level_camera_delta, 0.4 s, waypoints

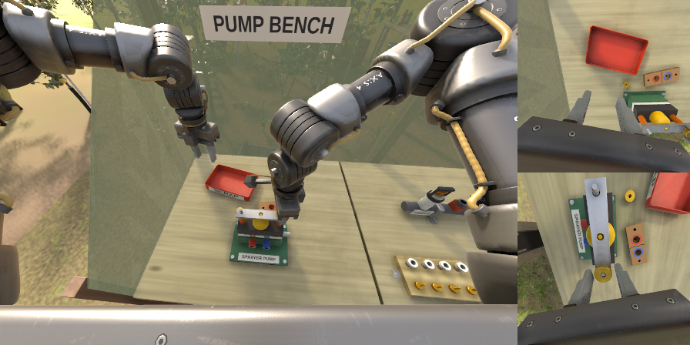R 64 454 231, 0 100 0, -7 0 100, 39. L -171 391 400, 0 100 0, 94 0 -33, 46. Base. Head 0 50. Camera 649, 0 77 64, 100 0 0

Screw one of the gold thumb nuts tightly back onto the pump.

R500500499500393500500 L500500500 B500500500
